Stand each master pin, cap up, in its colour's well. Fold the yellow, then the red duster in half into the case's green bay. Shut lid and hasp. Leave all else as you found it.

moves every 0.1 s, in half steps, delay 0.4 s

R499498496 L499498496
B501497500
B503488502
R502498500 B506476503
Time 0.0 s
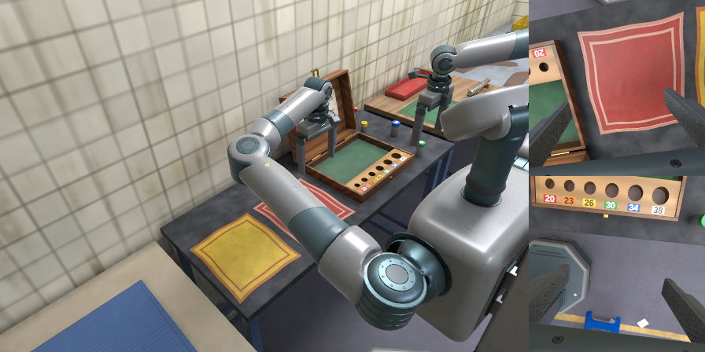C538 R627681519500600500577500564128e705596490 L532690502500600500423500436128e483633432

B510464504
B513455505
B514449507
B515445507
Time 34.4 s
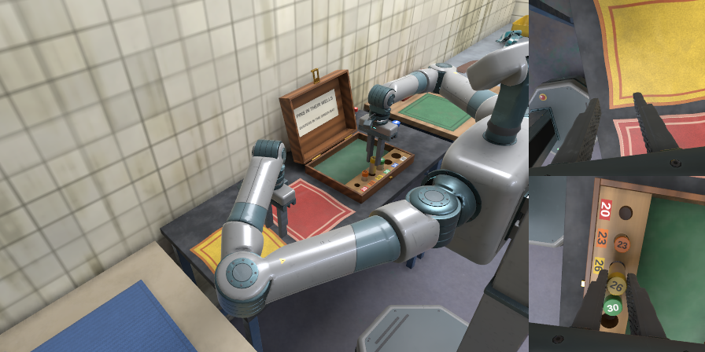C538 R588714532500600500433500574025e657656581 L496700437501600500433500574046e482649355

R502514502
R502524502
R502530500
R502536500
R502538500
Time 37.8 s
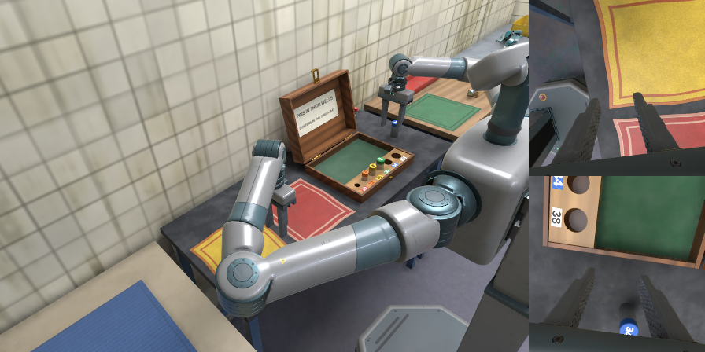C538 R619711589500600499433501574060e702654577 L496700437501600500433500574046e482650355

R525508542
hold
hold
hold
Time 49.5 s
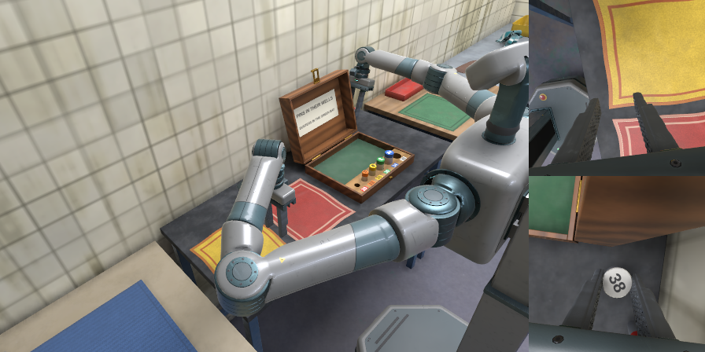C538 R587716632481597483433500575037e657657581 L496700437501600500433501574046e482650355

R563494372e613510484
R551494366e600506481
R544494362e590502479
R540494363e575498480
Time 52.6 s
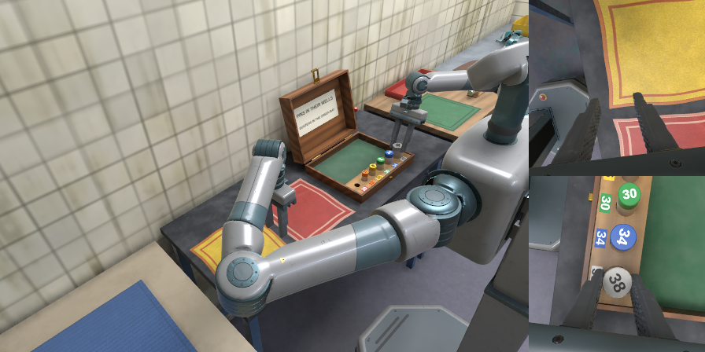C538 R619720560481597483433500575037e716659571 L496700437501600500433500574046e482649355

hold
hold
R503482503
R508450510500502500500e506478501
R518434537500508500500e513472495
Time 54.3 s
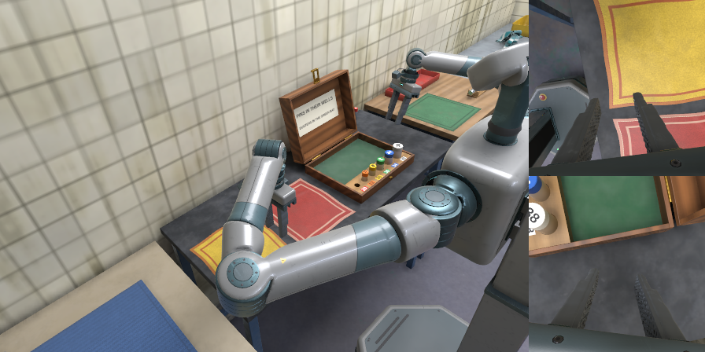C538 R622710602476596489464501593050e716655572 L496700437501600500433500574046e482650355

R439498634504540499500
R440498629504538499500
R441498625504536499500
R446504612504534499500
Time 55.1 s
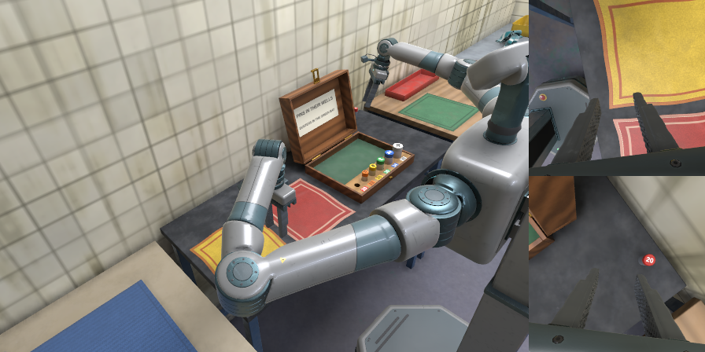C538 R603710645474597500507502600050e680655582 L496700437501600500433500574046e482649355

hold
R500500498
hold
hold
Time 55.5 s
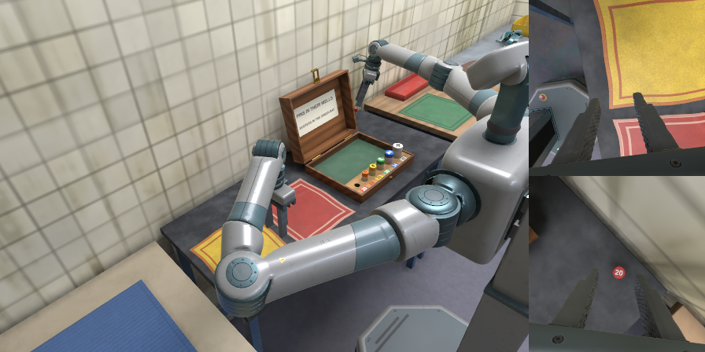C538 R597715656475597503517501598050e662655582 L496700437501600500433500574046e482649355

hold
hold
hold
R501496496
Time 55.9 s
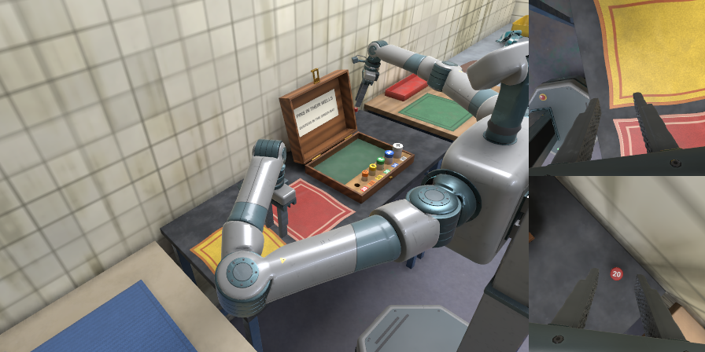C538 R597716656475597504518500598050e660655582 L496700437501600500433500574046e482649355

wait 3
R498520498500502502496
R494544499
R491562498500500500500
R491562498
R496544499
hold
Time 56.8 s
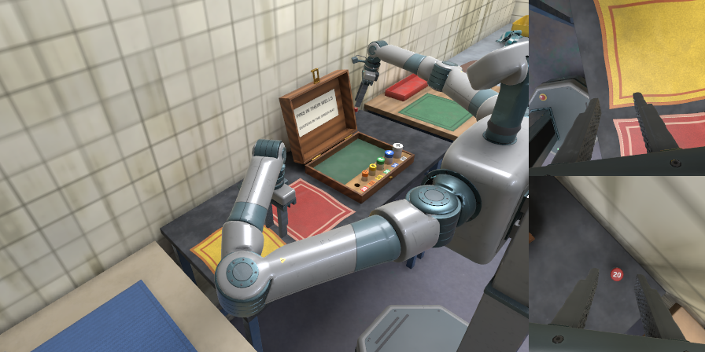C538 R597716656475597504518500598046e661655582 L496700437501600500433500574046e482649355

hold
hold
hold
hold
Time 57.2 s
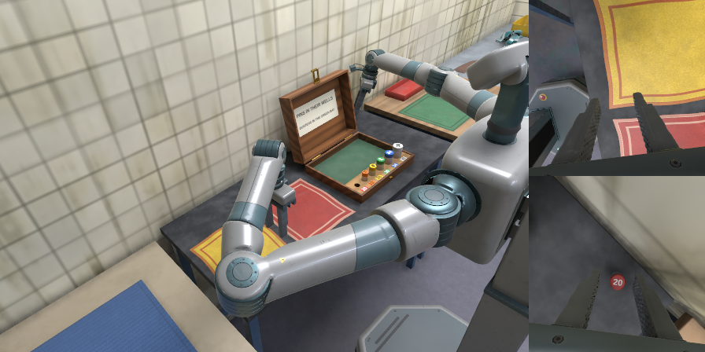C538 R595725656475597504518500598046e658660581 L496700437501600500433500574046e482649355

R501498496500500500460
R501498496500500500460
R502498498500500500460
R502498498500500500481
hold
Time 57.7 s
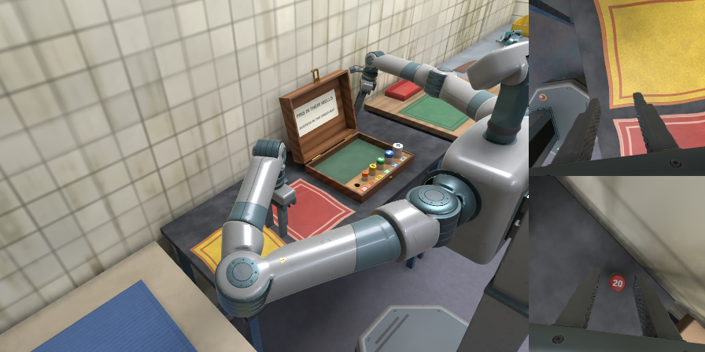C538 R595727656475597504518500598046e658661581 L496700437501600500433500574046e482649355

hold
R505480497
R509446496
R513408495e515452505
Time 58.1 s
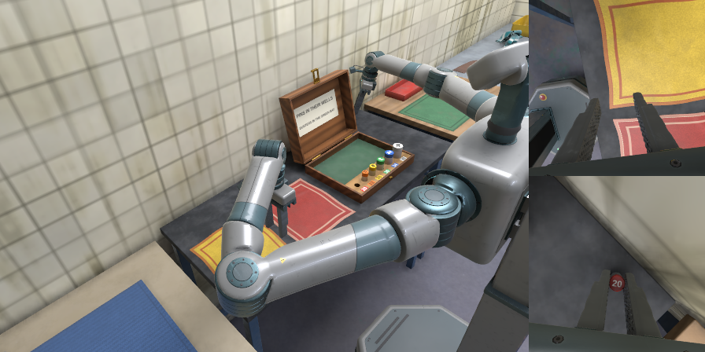C538 R595727656475597504518500598019e657661581 L496700437501600500433500574046e482649355

R516376490 Le497504507
R519376473e538444506
R515394444500496502500e568464504
R513430415500494500500e586488502
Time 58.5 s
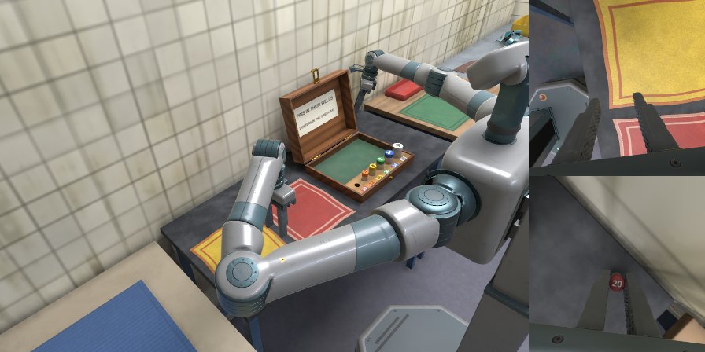C538 R595725656475597504518500598019e658660581 L496700437501600500433501574046e482649355

R509458388498490500500e600502497
R504478368498490500500e594508492
R500492357498488500500e586510492
R495498352498488500500
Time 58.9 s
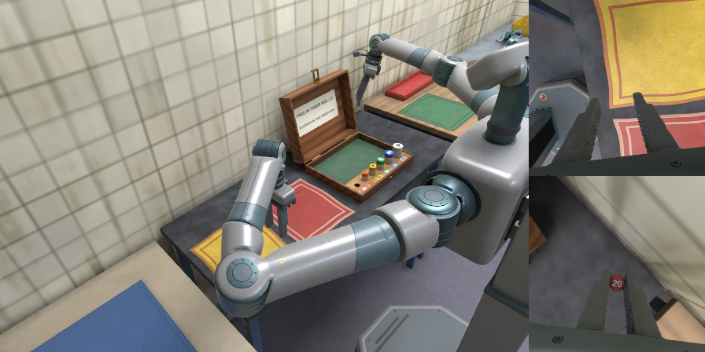C538 R598706653475597505518500598019e666651582 L496700437501600500433500574046e482650355

R489500351496488501500
R482500350496488501500
R474500352496488501500
R469500353498486500500
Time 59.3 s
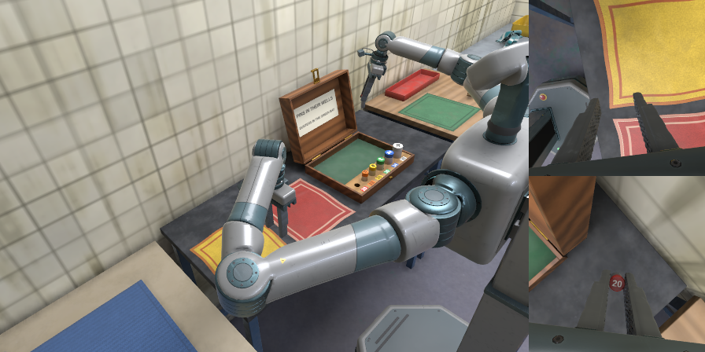C538 R598701634475597505513499599019e684651581 L496700437501600500433501574046e482650355

R465500356498486500500
R463498357498488500500e484502503
R461498357498488500500e475496505
R461498357498488500500
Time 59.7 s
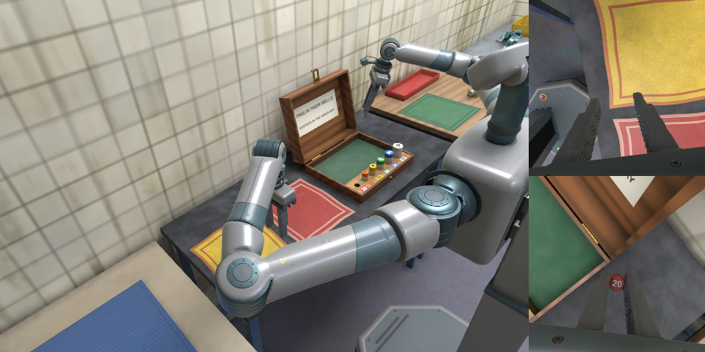C538 R596701610474597502506499600019e692652580 L496700437501600500433501574046e482650355

R461498357498488500500
R461500357498488500500
R461498357498488500500
R461498357498488500500
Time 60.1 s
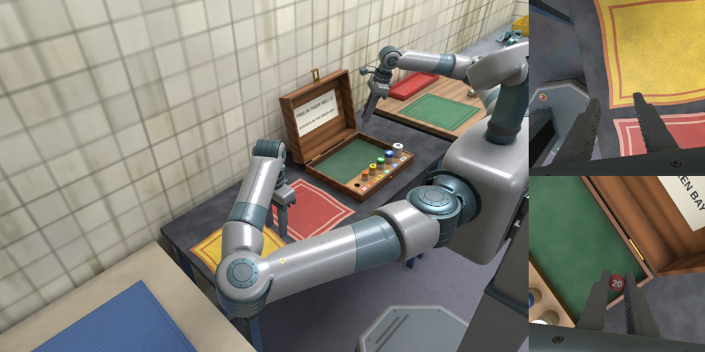C538 R590701587474597501500499600019e691653580 L496700437501600500433500574046e482650355

R464498359498488500500
R464498359498488500500e409492503
R464498359498488500500
R464500360498488500500
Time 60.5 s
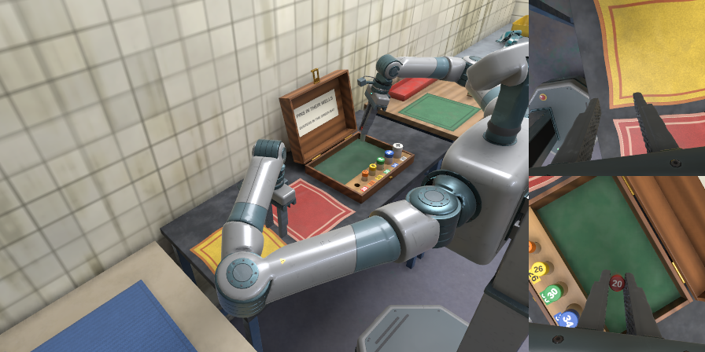C538 R584701566474597499494499600019e682652581 L496700437501600500433500574046e482650355

R465506364498488500500
R470516378498488500500
R478538409
R488558443
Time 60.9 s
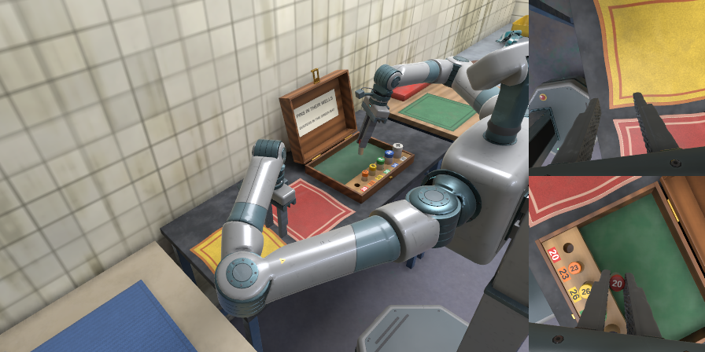C538 R578701543474597497487500599019e668651582 L496700437501600500433500574046e482650355

R498570472
R502564489500498500500
R503544495
hold
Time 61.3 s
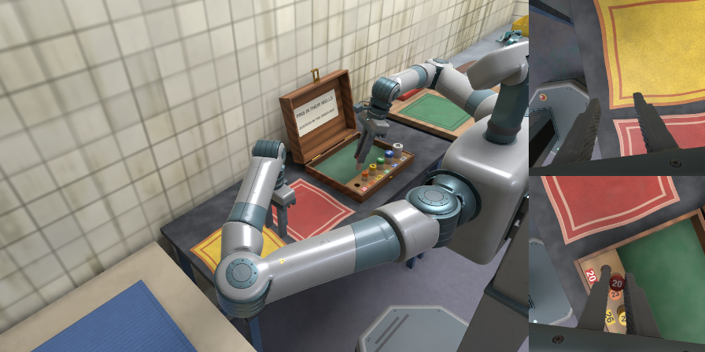C538 R571704520475597495480500598019e650652580 L495700437501600500433500574046e482650355

hold
hold
hold
hold
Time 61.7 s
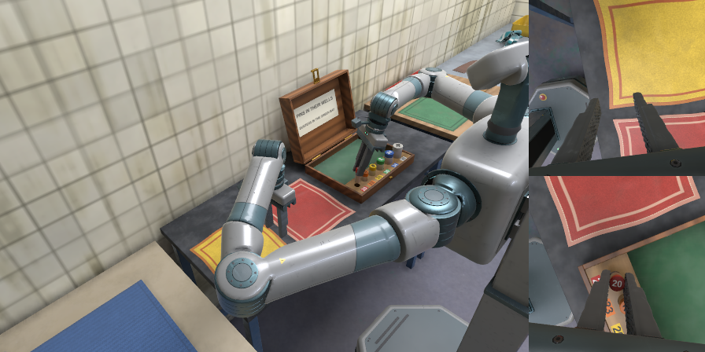C538 R570714517475597494479501598019e647660579 L496700437501600500433500574046e482650355

hold
R504498501
R505498503
hold
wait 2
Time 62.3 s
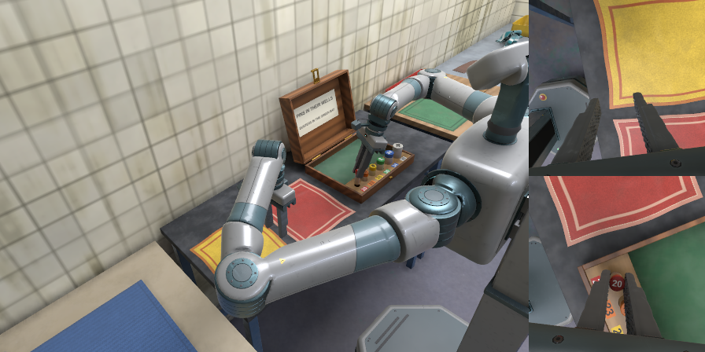C538 R570715516475597494479500598019e647660579 L496700437501600500433500574046e482650355

R504506499
R504514499
R504524499
R504530499
R504536499
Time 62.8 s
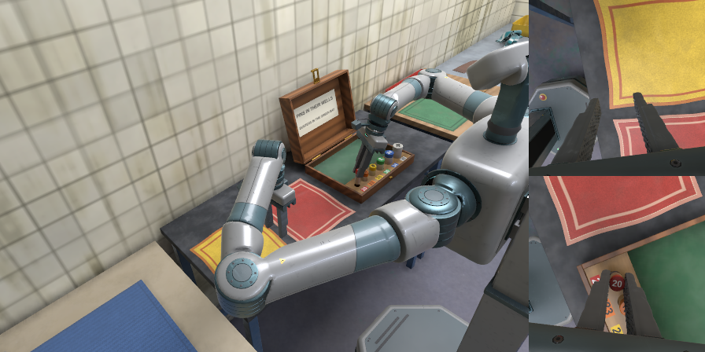C538 R571715517475597494479500598019e648660579 L496700437501600500433500574046e482650355

R504540499
R504530499
hold
hold
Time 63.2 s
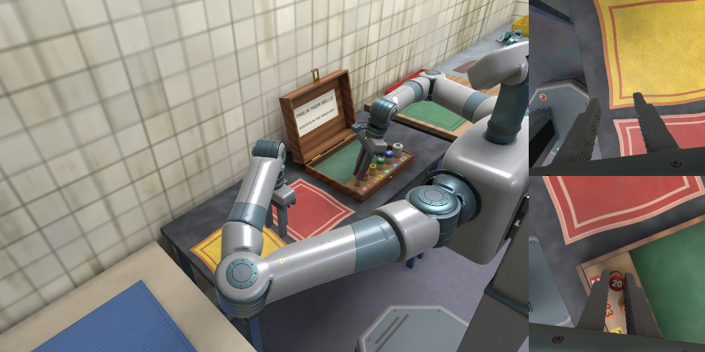C538 R571719517475597494479500598019e648663579 L496700437501600500433500574046e482650355

hold
hold
R502498500500500500527
hold
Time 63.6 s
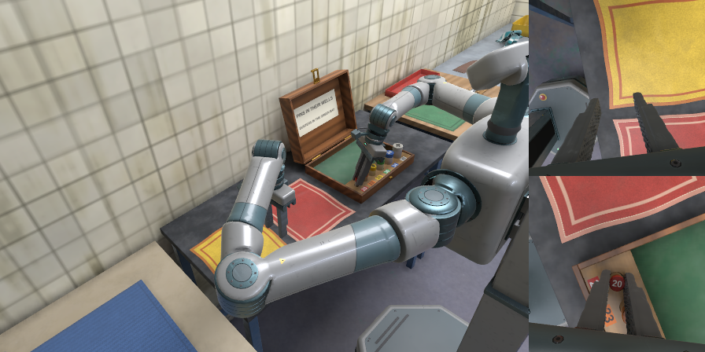C538 R571724517475597494479500598019e649667579 L496700437501600500433500574046e482650355

hold
hold
R504482501
R509454502
R509434504502494498500
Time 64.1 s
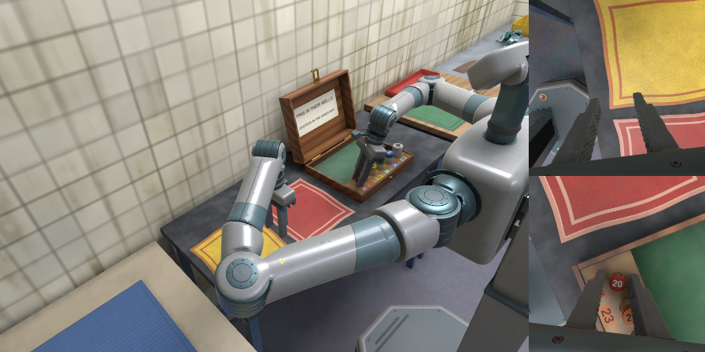C538 R571725517475597494479500598046e649667579 L496700437501600500433500574046e482650355

R509432504505482493500e484440501
R505444503506472489500e475442499
R501458506509464484500
R499470506508462482500
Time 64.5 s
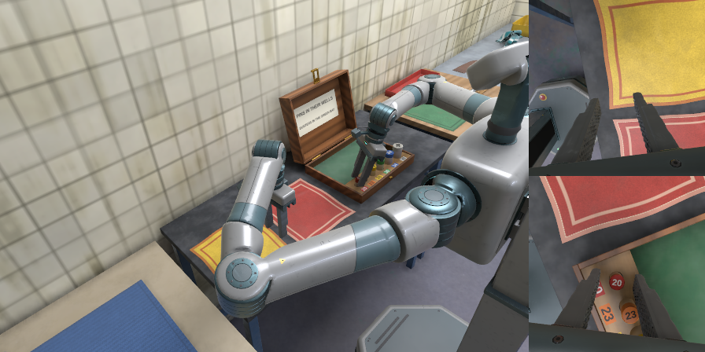C538 R571722517475597494479500598046e649665579 L496700437501600500433500574046e482650355

R497474507508462482500
R499476506508462482500
R500476508509462484500
R500478508509464484500
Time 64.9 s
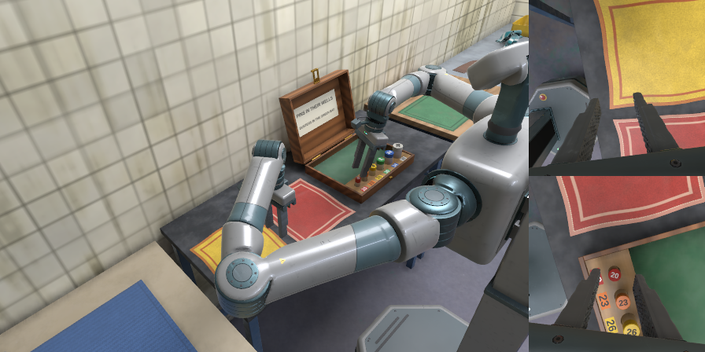C538 R572713518481598495467499594046e646656579 L496700437501600500433500574046e482650355

R500480508507466486500
R499484504506474489500
R500490502
hold
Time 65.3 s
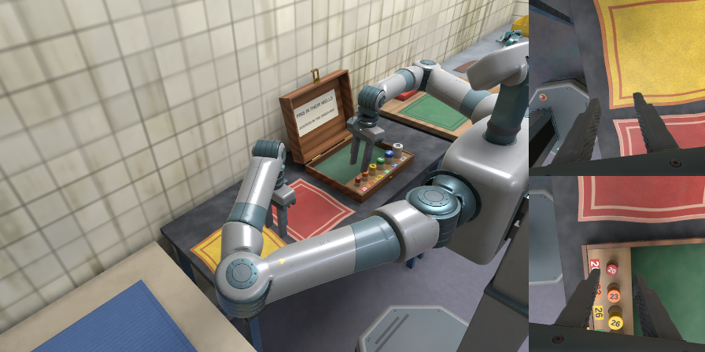C538 R571709519491600496449499586046e639650577 L496700437501600500433500574046e482650355

hold
hold
B500501500
B503509500
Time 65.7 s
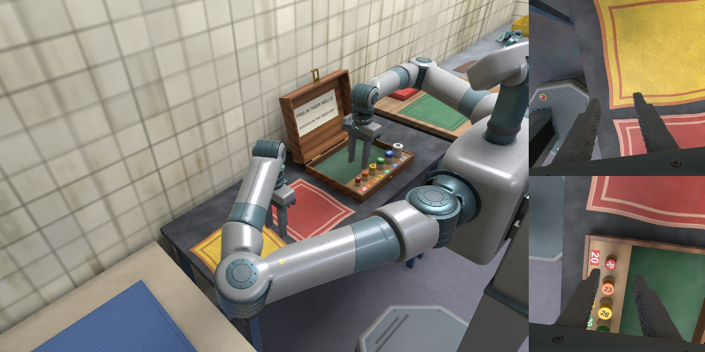C538 R570706520500600499434500575046e634647576 L496700437501600500433500574046e482650355

B508523500
B512537500
B514545500
B514543500
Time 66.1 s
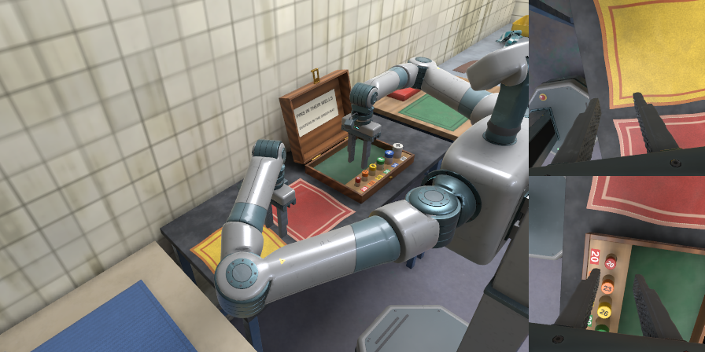C538 R570706520500600499433500574046e634647576 L496700437501600500433500574046e482650355

B511533500
B505518500
hold
hold
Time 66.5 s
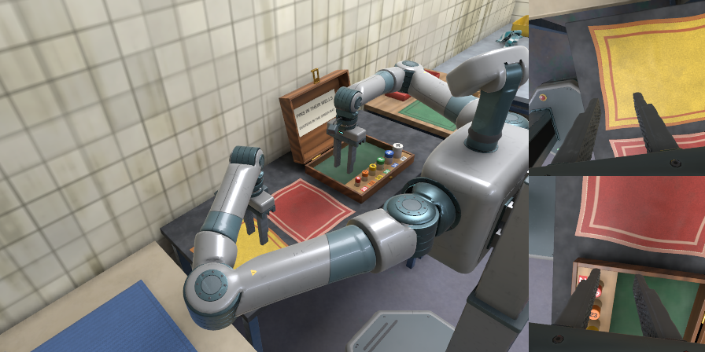C538 R557706514500600499433501575046e620647569 L482700431501600500433500574046e468650349

hold
hold
L493504495500500500500
hold
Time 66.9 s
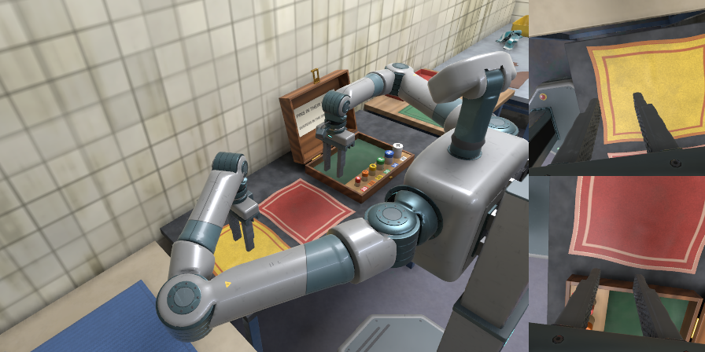C538 R548706510500600500433500575046e612647565 L473700426501600500433500574046e459650345

hold
hold
hold
hold
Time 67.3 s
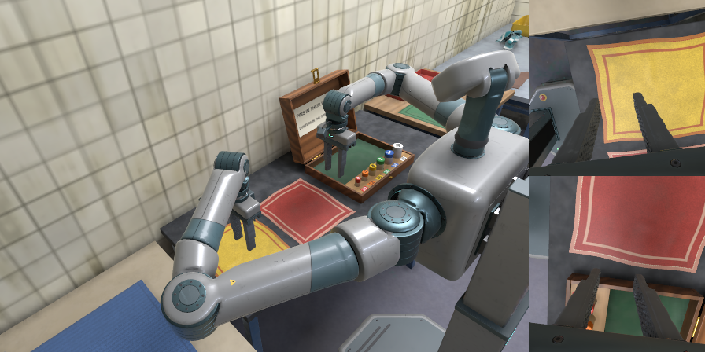C538 R548706510500600499433501575046e612647565 L473700426501600500433500574046e460650345

hold
R475502481 L490504502
R449506462 L478512505
R420512441 L465518508
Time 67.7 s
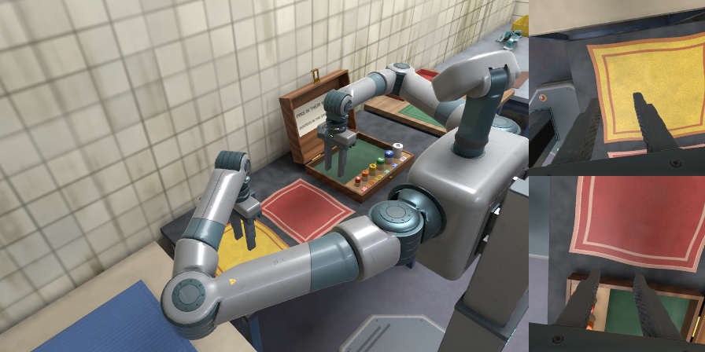C538 R548706510500600499433500575046e612647565 L473700427500600500433500574046e460650345

R401514431 L457524509500502500500
R394514425 L453526510
R391514423500502502500 L453526510
R393514423 L453524510
